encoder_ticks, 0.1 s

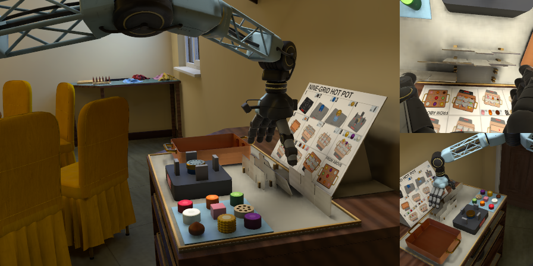R joints 33 78 62 64 -64 71 -55, 912 -89 102, -1 3 -100, 21 98 3, 152, tips 0 -117 159, 30 115 162, 0 116 162, -30 115 162. Torso joints 586. Camera 254 -1009 424, 40 89 -23, 90 -42 -4
2426,2935,2751,2774,1325,2856,1422,152,0,-117,159,30,115,162,0,116,162,-30,115,162,586

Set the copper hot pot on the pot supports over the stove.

2416,2915,2765,2806,1327,2864,1463,152,0,-105,169,30,104,170,0,105,170,-30,104,170,586
